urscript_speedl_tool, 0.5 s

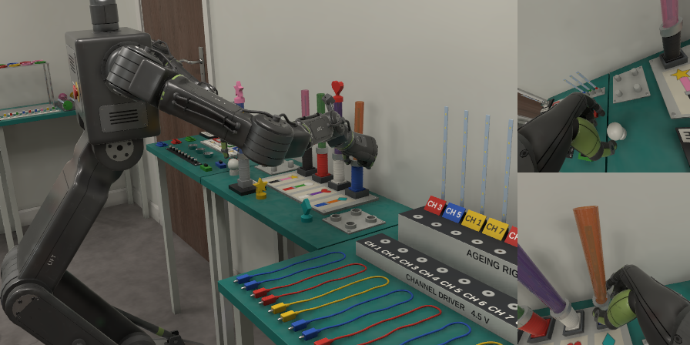R 242 491 1590, -5 74 67, 100 0 7, 19, tips 15 22 124, 15 70 126, 7 43 74, -10 40 66, -22 39 60. L -112 527 1869, 0 100 0, -58 0 -81, 33, tips 15 -14 124, 15 -80 125, 6 -43 74, -10 -40 66, -22 -39 59. Base. Camera 1352, -2 31 95, 100 6 0

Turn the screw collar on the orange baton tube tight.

speedl(in_tool([0.001, -0.004, 0.000, -0.73, -0.01, 0.80]), a=5) # right
rq_move(247) # right
set_thumb([0.004, 0.026, -0.006]) # right
set_index([0.004, -0.024, -0.008]) # right
set_middle([0.000, 0.000, -0.007]) # right
set_ring([0.000, 0.001, -0.009]) # right
set_little([0.003, 0.000, -0.008]) # right
speedl(in_tool([-0.001, 0.000, 0.000, 0.00, 0.00, 0.00]), a=5) # left
rq_move(167) # left
set_thumb([0.000, 0.000, 0.000]) # left
set_index([0.000, 0.000, 0.000]) # left
set_middle([0.000, 0.000, 0.000]) # left
set_ring([0.000, 0.000, 0.000]) # left
set_little([0.000, 0.000, 0.000]) # left
set_base([0.000, 0.000, 0.000])
